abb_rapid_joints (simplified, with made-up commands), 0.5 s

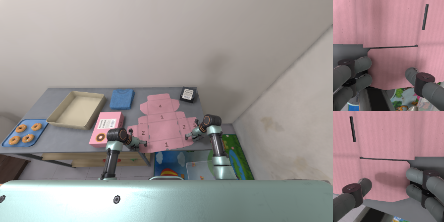R joints 0 1 96 21 -99 83, 407 -157 26, -5 33 -94, 16 -93 -33, 41, tips 0 -29 146, 12 29 147, -12 29 147. L joints -14 1 111 20 -93 101, 350 172 25, 6 -33 -94, 16 -93 34, 40, tips 0 29 145, 12 -28 147, -12 -28 146. Torso joints 786. Base. Head 0 55. Camera 120 13 761, 58 -1 -82, 0 -100 1
T_ROB_R: MoveAbsJ [0.3,1.0,96.1,21.0,-98.7,83.0], v10, fine, tool0;
T_ROB_R: g_MoveTo 40.9;
T_ROB_R: Set_thumb [0.0,-29.0,145.7];
T_ROB_R: Set_index [11.5,28.9,146.7];
T_ROB_R: Set_middle [-11.5,29.2,146.9];
T_ROB_L: MoveAbsJ [-14.1,0.9,110.7,19.9,-92.9,101.5], v10, fine, tool0;
T_ROB_L: g_MoveTo 39.8;
T_ROB_L: Set_thumb [0.0,28.9,145.3];
T_ROB_L: Set_index [11.5,-28.4,146.8];
T_ROB_L: Set_middle [-11.5,-27.6,146.2];
Set_torso [786.0];
Set_base [0.0,0.0,0.0];
Set_head [0.0,54.9];

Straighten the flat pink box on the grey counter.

T_ROB_R: MoveAbsJ [-7.5,3.8,103.4,24.6,-95.8,91.7], v80, fine, tool0;
T_ROB_R: g_MoveTo 36.1;
T_ROB_R: Set_thumb [0.0,-29.3,145.7];
T_ROB_R: Set_index [11.5,24.4,146.3];
T_ROB_R: Set_middle [-11.5,24.0,146.8];
T_ROB_L: MoveAbsJ [-9.4,-0.6,106.1,19.2,-96.0,93.2], v40, fine, tool0;
T_ROB_L: g_MoveTo 40.1;
T_ROB_L: Set_thumb [0.0,29.2,145.4];
T_ROB_L: Set_index [11.5,-30.7,147.7];
T_ROB_L: Set_middle [-11.5,-24.8,145.4];
Set_base [-0.2,-0.1,0.0];
